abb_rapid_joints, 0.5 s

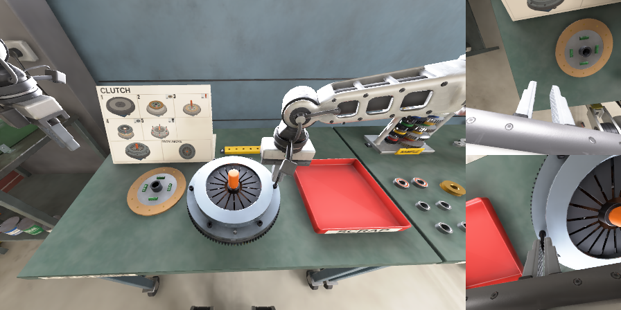R joints 107 36 -114 115 -83 73 -103, 384 -123 141, 0 0 -100, 5 100 0, 5. L joints 78 72 -62 95 -92 108 1, 419 419 233, 0 0 -100, -34 -94 0, 24. Torso joints 465. Base. Head 0 45. Camera 121 0 490, 71 0 -71, 0 -100 0
T_ROB_R: MoveAbsJ [107.1,36.1,-113.6,114.7,-82.5,72.5,-102.6], vmax, fine, tool0;
T_ROB_R: g_MoveTo 5.4;
T_ROB_L: MoveAbsJ [78.3,72.4,-61.6,94.9,-92.0,107.6,1.2], vmax, fine, tool0;
T_ROB_L: g_MoveTo 23.7;
Set_torso [464.5];
Set_base [0.0,0.0,0.0];
Set_head [0.1,45.0];

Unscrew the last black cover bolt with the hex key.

T_ROB_R: MoveAbsJ [105.8,36.1,-112.0,114.8,-83.4,73.7,-123.7], vmax, fine, tool0;
T_ROB_R: g_MoveTo 0.4;
